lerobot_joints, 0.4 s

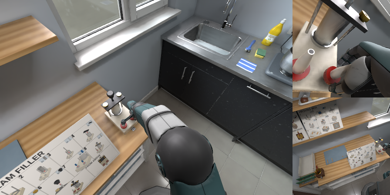R joints -93 48 92 3 0, 12 643 67, 0 -1 -100, -5 100 -1, 51, tips 12 11 124, 22 78 126, 4 78 125. Torso joints 706. Base. Head 72 54. Camera -36 242 787, 18 55 -81, 95 -31 0
{"j1.pos": -92.9, "j2.pos": 48.3, "j3.pos": 92.3, "j4.pos": 2.7, "j5.pos": 0.0, "grip.pos": 53, "thumb_x.pos": 11.7, "thumb_y.pos": 11.3, "thumb_z.pos": 124.3, "index_x.pos": 21.6, "index_y.pos": 77.5, "index_z.pos": 125.5, "middle_x.pos": 3.9, "middle_y.pos": 77.5, "middle_z.pos": 124.9, "t1.pos": 705.6, "forward.pos": 0.0, "left.pos": 0.0, "turn_left.pos": 0.0, "pan.pos": 71.6, "tilt.pos": 54.3}

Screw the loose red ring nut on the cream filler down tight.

{"j1.pos": -96.1, "j2.pos": 45.5, "j3.pos": 98.2, "j4.pos": -0.9, "j5.pos": 0.3, "grip.pos": 45, "thumb_x.pos": 16.8, "thumb_y.pos": 20.1, "thumb_z.pos": 124.4, "index_x.pos": 21.5, "index_y.pos": 77.6, "index_z.pos": 125.5, "middle_x.pos": 3.9, "middle_y.pos": 77.4, "middle_z.pos": 124.9, "t1.pos": 705.6, "forward.pos": 0.3, "left.pos": 0.0, "turn_left.pos": 0.0, "pan.pos": 71.5, "tilt.pos": 54.3}
